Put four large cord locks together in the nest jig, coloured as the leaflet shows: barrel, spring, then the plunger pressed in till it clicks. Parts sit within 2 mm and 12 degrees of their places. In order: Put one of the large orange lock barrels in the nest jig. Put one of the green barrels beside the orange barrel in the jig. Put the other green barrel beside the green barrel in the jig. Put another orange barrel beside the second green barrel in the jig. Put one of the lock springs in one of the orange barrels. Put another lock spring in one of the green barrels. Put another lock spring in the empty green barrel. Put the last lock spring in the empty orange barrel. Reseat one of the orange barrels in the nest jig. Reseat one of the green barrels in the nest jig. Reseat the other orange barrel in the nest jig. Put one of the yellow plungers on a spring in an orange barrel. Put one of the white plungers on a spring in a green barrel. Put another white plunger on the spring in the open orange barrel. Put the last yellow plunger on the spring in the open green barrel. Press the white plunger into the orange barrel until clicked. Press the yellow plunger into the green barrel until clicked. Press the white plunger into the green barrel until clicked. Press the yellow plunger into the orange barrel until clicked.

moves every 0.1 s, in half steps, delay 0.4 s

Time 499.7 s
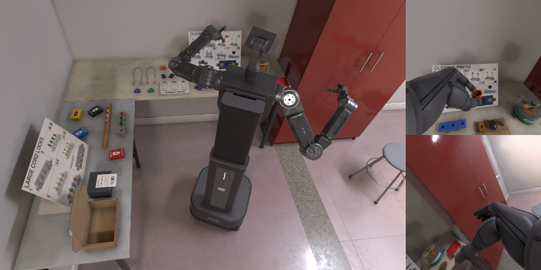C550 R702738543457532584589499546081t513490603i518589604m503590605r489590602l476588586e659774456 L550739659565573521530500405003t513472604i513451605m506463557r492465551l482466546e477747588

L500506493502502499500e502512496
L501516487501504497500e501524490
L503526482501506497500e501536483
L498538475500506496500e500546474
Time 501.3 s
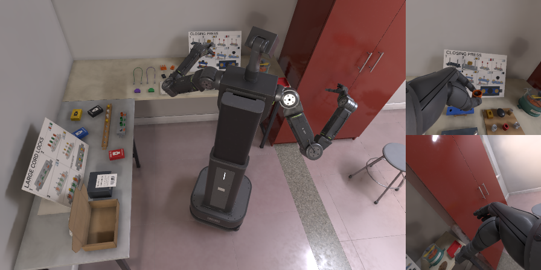C550 R702738543457532584589499546081t513490603i518589604m503590605r489590602l476588586e659774456 L530761645571566527536500407002t513472605i513451606m506463556r492465550l482466545e466767558

L327524417503468493500e498498338
L321516407503470493500e507488342
L324506400502472496500e512478353
L338494401502474496500e515470370
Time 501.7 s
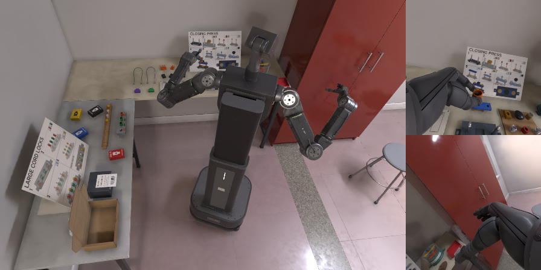C550 R702738543457532584589499546081t513490603i518589604m503590605r489590602l476588586e659774456 L510766638568563538548500412002t513472605i514451606m506463554r492465548l482466544e463770541

L359484407503478498500e515466392
L385478419503482498500e511464413
L410476436503488498500e509468435
L438480454501492497500e506476456
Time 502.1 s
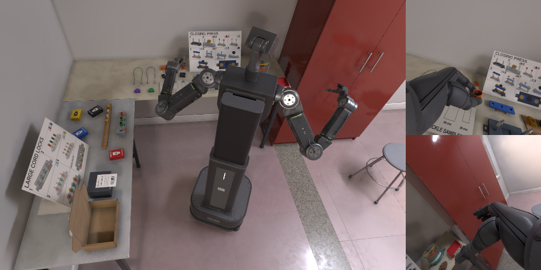C550 R702738543457532584589499546081t513490603i518589604m503590605r489590602l476588586e659774456 L478768621563560550563500422002t513472605i514451606m506463554r492464547l482465543e464768510

L465488475e504486476
L485496488t501491497i501509497m500500499e503494489
Lt501494498i500506498m499500500r499500501e501498494
Li500505498m499500502r500501502l500501501
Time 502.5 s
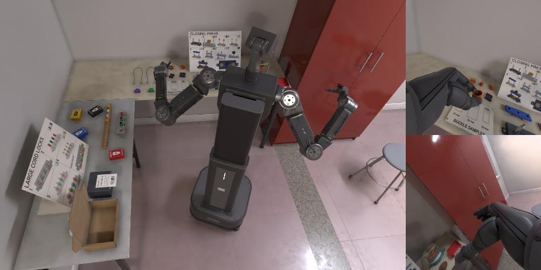C550 R702738543457532584589499546081t513490603i518589604m503590605r489590602l476588586e659774456 L463765611559558556569500427002t513472605i514451606m506463554r492464547l482465543e465763499

Ll500501502
Lm500500503r500501502
hold
hold
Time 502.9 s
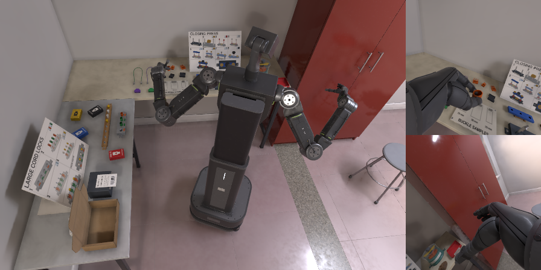C550 R702738543457532584589499546081t513490603i518589604m503590605r489590602l476588586e659774456 L460764608559558557570500428003t513472605i513451606m505463554r491464548l482465543e466761496

L499500503
L500500504
hold
hold
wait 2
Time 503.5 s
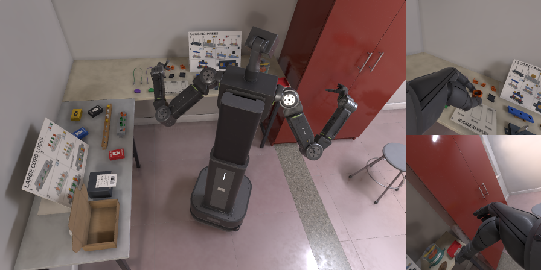C550 R702738543457532584589499546081t513490603i518589604m503590605r489590602l476588586e659774456 L460764608559558557570500428002t513472605i513451605m505463557r492465550l482466545e466761496

L489502486e515516493
L474506467500498500500e530530488
L452514438497488502500e553548479
L432524415492478503500e560538460
L420532399488468503500e567534456
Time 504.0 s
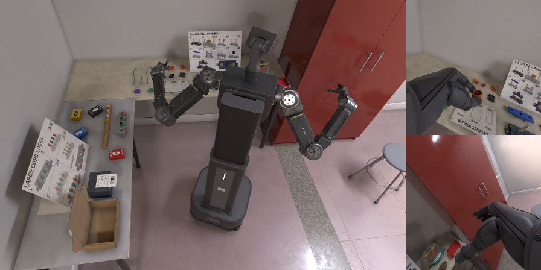C550 R702738543457532584589499546081t513490603i518589604m503590605r489590602l476588586e659774456 L460764609559558557570500428002t513472605i513451605m505463557r492465550l482466545e466762497

L416540392485462502500t500493498i501507498l501500501e567526456
L416544392483458503500t500492498i501508498l501500500e563518458
L416550392482458504500t500491498m500500499r500499499
L417552394482458504500t501490497i502509497m500500498l500499499
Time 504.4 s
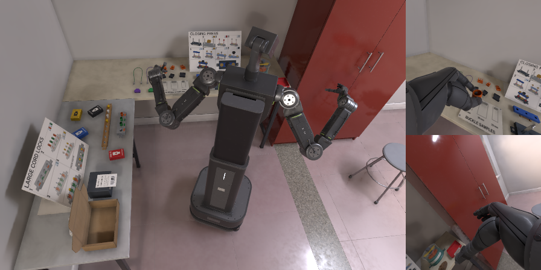C550 R702738543457532584589499546081t513490603i518589604m503590605r489590602l476588586e659774456 L452767599554560560575499434002t513472605i513451605m505463557r492465550l482466545e475768491

L417554394482458504500i502510496r500499498l500499498
L418556396482458504500m500500498
L417558398482458504500m500500498r500499498
L417560398482456504500i501509497l500500499
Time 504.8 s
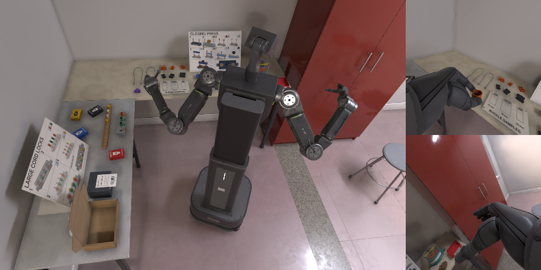C550 R702738543457532584589499546081t513490603i518589604m503590605r489590602l476588586e659774456 L437774581539566565588495453002t513472605i513451606m505463556r492465550l482466545e484770484

L418562400482456504500
L421566401482456504500
L420568404480458506500
L420572404480456506500
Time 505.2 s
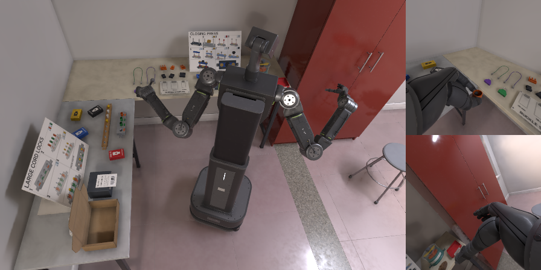C550 R702738543457532584589499546081t513490603i518589604m503590605r489590602l476588586e659774456 L423783564522573565597494475002t513472605i514452605m505463554r492464548l482465544e490770480

L423576407483458506500
L426584412484462505500
L433588419486468504500
L449578438
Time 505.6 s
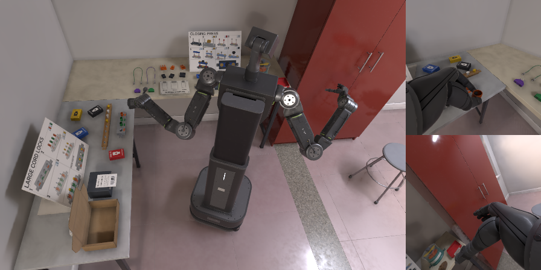C550 R702738543457532584589499546081t513490603i518589604m503590605r489590602l476588586e659774456 L411793550507578562600494496002t513472605i514452605m505463553r492464547l482465543e492771479

L467562462494488501500
L483538480
L491522494
Lt501491498i501508498
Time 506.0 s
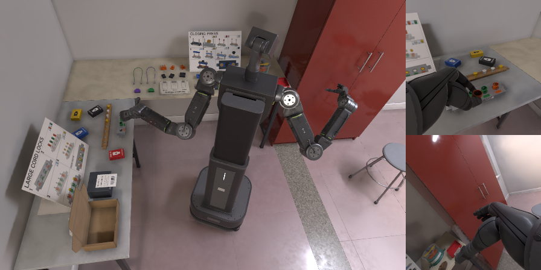C550 R702738543457532584589499546081t513490603i518589604m503590605r489590602l476588586e659774456 L399806535493583555598497517002t513472605i514452605m505463553r492464547l482465543e493773482

Lt501494499i500505499m500500501r500501501l500500501
Lm500500502r500501502
Lm500500503l501501502
Lr500501502l501501502
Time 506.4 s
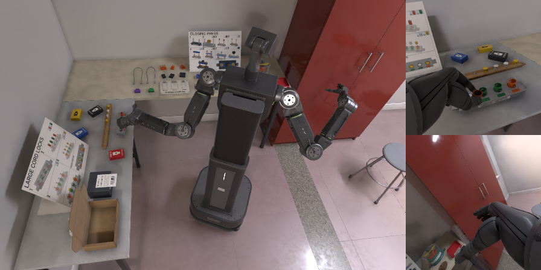C550 R702738543457532584589499546081t513490603i518589604m503590605r489590602l476588586e659774456 L394815529490585552597498522002t513472605i513452605m505463553r492464547l482465543e492775484

L501500502
hold
hold
L496500498
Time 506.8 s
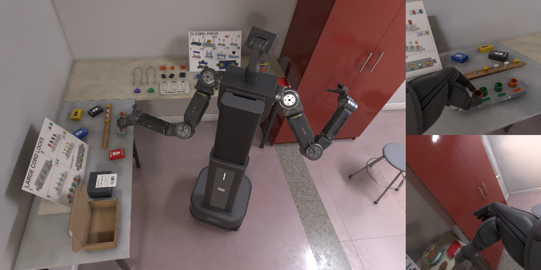C550 R702738543457532584589499546081t513490603i518589604m503590605r489590602l476588586e659774456 L394815529490585552597498523002t513472605i513451606m505463556r492465549l482466545e492775484

L492502491503500501500
L480508479506502501500
L473514468511502503500
L474514469511502503500
L481512477
L489508490
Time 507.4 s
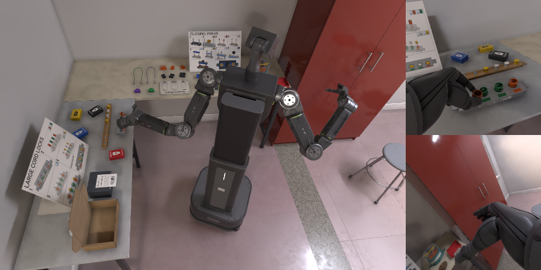C550 R702738543457532584589499546081t513490603i518589604m503590605r489590602l476588586e659774456 L394815528490584553597498523003t513472605i513451606m505463556r492465550l482466545e491774484

L496506498
hold
hold
hold
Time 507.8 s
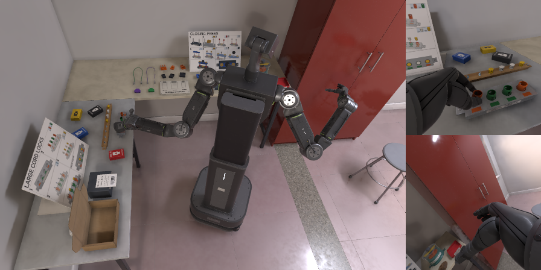C550 R702738543457532584589499546081t513490603i518589604m503590605r489590602l476588586e659774456 L390817524490581557598498521003t513472605i513451606m505463556r492465550l482466545e489773484

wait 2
L501502502502504499500
L501506502504508500500
L499508503
L499508503
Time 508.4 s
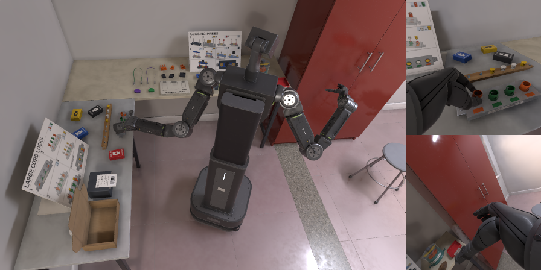C550 R702738543457532584589499546081t513490603i518589604m503590605r489590602l476588586e659774456 L389818524489581557598498521003t513472605i513451606m505463556r492465550l482466545e489773484

L498506504506502501500
L500504504510500501500
L500504500521500503500
L502506496529500505500
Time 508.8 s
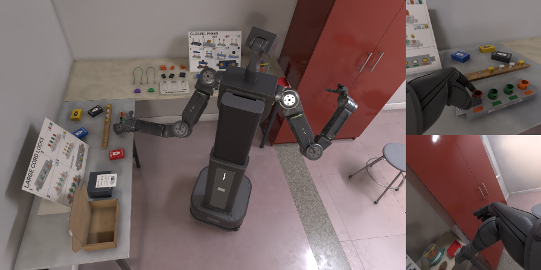C550 R702738543457532584589499546081t513490603i518589604m503590605r489590602l476588586e659774456 L389819524491580559598497518003t513472605i513451606m505463556r492465550l482466545e488772484

L502508492533500508500
L503510489532500506500
L502512492522500505500
L501512497
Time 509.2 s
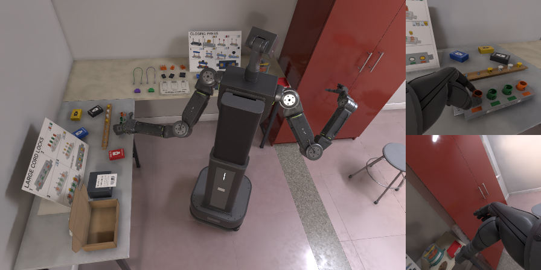C550 R702738543457532584589499546081t513490603i518589604m503590605r489590602l476588586e659774456 L389819524491574567598497517002t513472605i513451606m505463556r492465550l482466545e488774485

L502510499t500493498i501507498
Lt499492497i501508497
Lm500500499r500499499l500500499
hold
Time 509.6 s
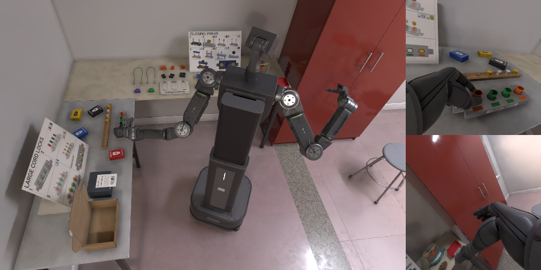C550 R702738543457532584589499546081t513490603i518589604m503590605r489590602l476588586e659774456 L389820523489563577599498517002t514471605i513451606m505463556r492465550l482466545e490777488

Lt501492498l500499499
hold
Lt501496499i501504499
Lt500500499i500500501l500501500
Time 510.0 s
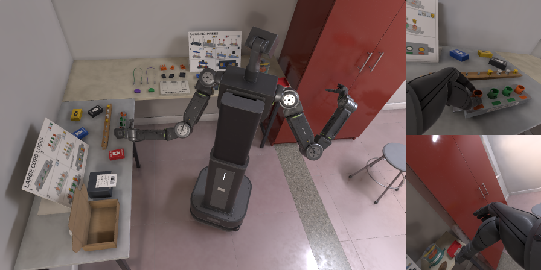C550 R702738543457532584589499546081t513490603i518589604m503590605r489590602l476588586e659774456 L390821523489563577599497517002t512471605i513451605m505463556r492465549l482466545e490777489

L501502502t500501500i500499500
Lt500502500i500499500
Lt500502500i500498499
Lt500503500i499497499
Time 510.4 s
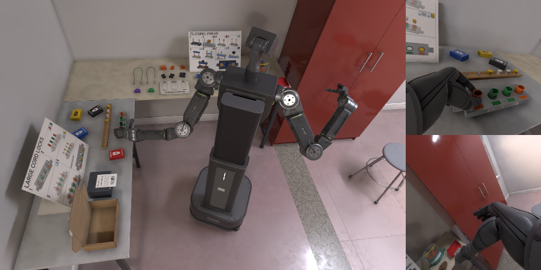C550 R702738543457532584589499546081t513490603i518589604m503590605r489590602l476588586e659774456 L390821523489563577599497517003t513472605i513450606m505463555r492464549l482466544e490777489

Lt500507500i499491499m500501502r500501502l500500501
Lt500508500i499489500m500501503r500501504
L498500501i500492500m500500503r500500503l501501504
Li500497500m500500502r500500503
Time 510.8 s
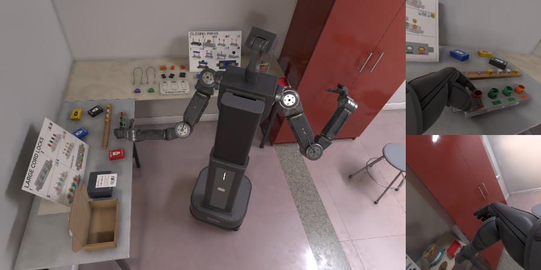C550 R702738543457532584589499546081t513490603i518589604m503590605r489590602l476588586e659774456 L390822523489563577599497517006t512474605i513449606m505463555r492464549l482467544e490778489

Lm500500504
Lm500500504l500500502
L501498502r500500501
L500490500
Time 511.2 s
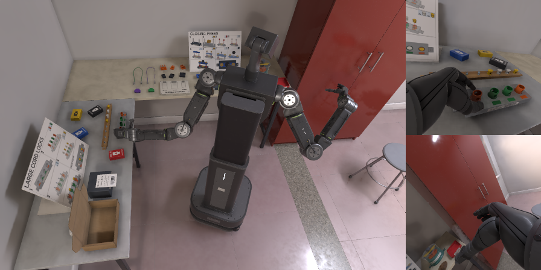C550 R702738543457532584589499546081t513490603i518589604m503590605r489590602l476588586e659774456 L390822523489563577599497517018t512482605i513438605m505463558r492465552l482467547e490778489

L498480497499498498500t500496500i500502500r500501502
L490464488497492499500t500494500i500504500
L480456475495484496500i500504500
L463456452492476495500t500496500i500504500
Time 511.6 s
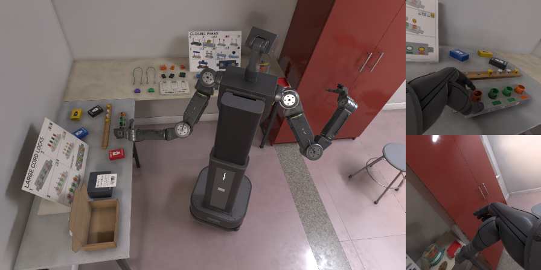C550 R702738543457532584589499546081t513490603i518589604m503590605r489590602l476588586e659774456 L390822523489563577599497517019t512482605i513439605m505463562r492465554l482468549e490777489

L449464433489470493500i500504500
L437482419489466493500t501497499r500500499
L432504415486464492500t501492498i501507498m500500498r500500498l500499499
L432530422486462492500t500499500i500501500m500500501r499500500l500500501
